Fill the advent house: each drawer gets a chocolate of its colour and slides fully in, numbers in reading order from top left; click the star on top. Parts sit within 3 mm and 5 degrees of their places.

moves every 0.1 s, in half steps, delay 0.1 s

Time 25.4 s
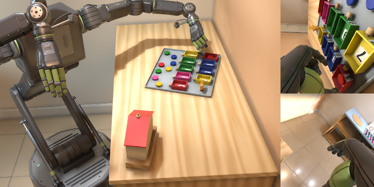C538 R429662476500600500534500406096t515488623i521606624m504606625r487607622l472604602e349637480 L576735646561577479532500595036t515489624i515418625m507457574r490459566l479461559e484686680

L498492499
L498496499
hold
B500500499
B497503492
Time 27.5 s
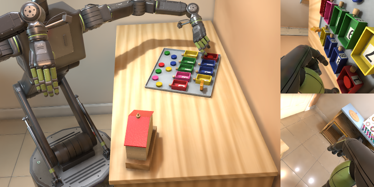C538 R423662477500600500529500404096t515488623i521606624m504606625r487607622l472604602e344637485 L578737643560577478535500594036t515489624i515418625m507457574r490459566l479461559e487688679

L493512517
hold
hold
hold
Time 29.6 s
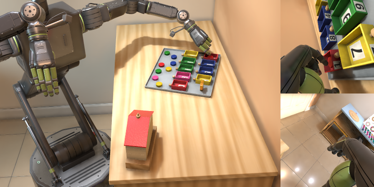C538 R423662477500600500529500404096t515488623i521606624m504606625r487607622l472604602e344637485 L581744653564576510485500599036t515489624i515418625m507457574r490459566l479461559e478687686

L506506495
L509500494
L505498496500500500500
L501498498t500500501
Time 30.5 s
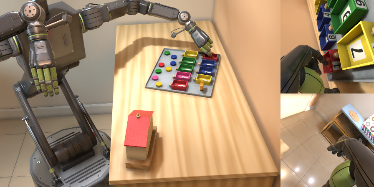C538 R423662477500600500529500404096t515488623i521606624m504606625r487607622l472604602e344637485 L582743652564576508487500599036t515489625i515418625m507457574r490459566l479461559e479687685

L480484486500542500500
L480490484500548500500
L481492482500548500500
L484494484500538500500i500500499
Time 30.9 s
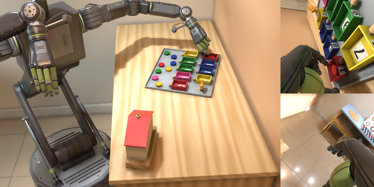C538 R423662477500600500529500404096t515488623i521606624m504606625r487607622l472604602e344637485 L578740648564576490516500599036t515489625i515418626m507457574r490459566l479461559e482689682

L488494489500526500500
hold
L497496498500504500500
L498498499
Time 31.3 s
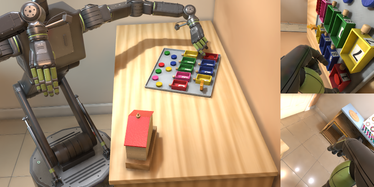C538 R423662477500600500529500404096t515488623i521606624m504606625r487607622l472604602e344637485 L576740646561576479532500595036t515489625i515418625m507457574r490459566l479461559e485689680

hold
L500500500
L505510496
L507522493t500495499i500506500
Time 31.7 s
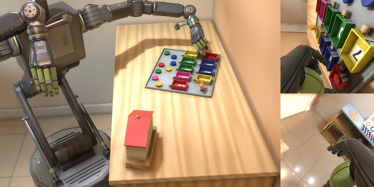C538 R423662477500600500529500404096t515488623i521606624m504606625r487607622l472604602e344637485 L577740646561576479532500595036t515489625i515418625m507457574r490459566l479461559e486689680

L505528493t500499499i500502500
L501526498t500491499i501510499m500500499r500500499l500500499
L498514499t500496500i500505500m500499500r500501500l500500501
Lt500497500i500503500
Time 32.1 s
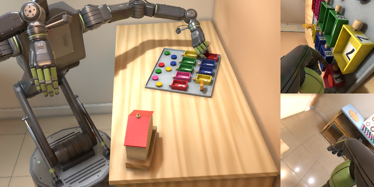C538 R423662477500600500529500404096t515488623i521606624m504606625r487607622l472604602e344637485 L578746645561576479532500595030t515485624i515422625m507457574r490459565l479461559e487691678

Lt501489499i501511499m500500499r500500499l501500499
Lt502480497i502519497m500500497r500500497l501500497
Lt502477496i502522496
Lt503476495i503523495m500500497r500500497l501500497
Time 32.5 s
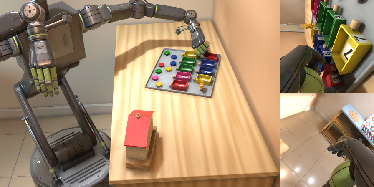C538 R423662477500600500529500404096t515488623i521606624m504606625r487607622l472604602e344637485 L578746645561576479532500595028t515484624i515424625m507456571r490460563l479461557e487691678

L498496499i503523495m500500497r500500497
L498478499m500500497r500500497l501500498
L495460497m500500497r500500497l500500498
L476450479502500501500
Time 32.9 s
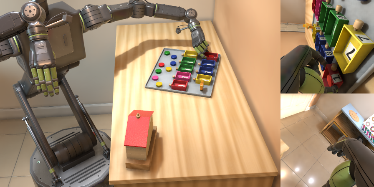C538 R423662477500600500529500404096t515488623i521606624m504606625r487607622l472604602e344637485 L578743645561576479532500595028t516483624i515424625m507456567r491460560l479461554e486690679

L456448458t501477495m500500497r500499498l500499498
L440462442500498500500
L429478430m500500497r499499498l500499498
L424488424500498500500
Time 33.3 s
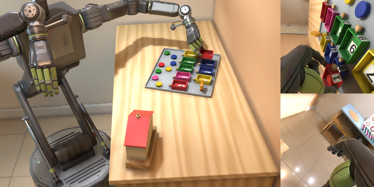C538 R423662477500600500529500404096t515488623i521606624m504606625r487607622l472604602e344637485 L566735634561577480531500595028t516483624i515424625m507456564r490460558l479460552e476689687

L424490424500498500500
L424492424500498500500m500499499r500498499l500499499
L425492422498498499500
L425492422498498499500
